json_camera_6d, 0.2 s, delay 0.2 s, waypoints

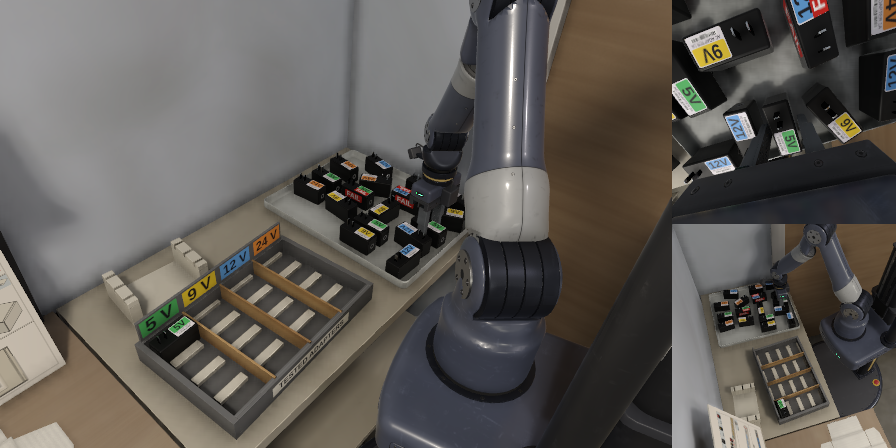R 202 2 1086, -3 79 61, 71 -41 57, 39. Base. Camera 705, 3 -79 -62
{"arm": {"position": [0.202, 0.002, 1.086], "rotation": [-0.705, -0.452, 0.547, 0.709, -0.415, 0.571], "gripper": 0.039}, "base": [0.000, 0.000, 0.000]}

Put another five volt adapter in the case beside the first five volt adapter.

{"arm": {"position": [0.202, 0.002, 1.085], "rotation": [-0.698, -0.456, 0.552, 0.715, -0.410, 0.566], "gripper": 0.022}, "base": [0.001, -0.001, 0.001]}
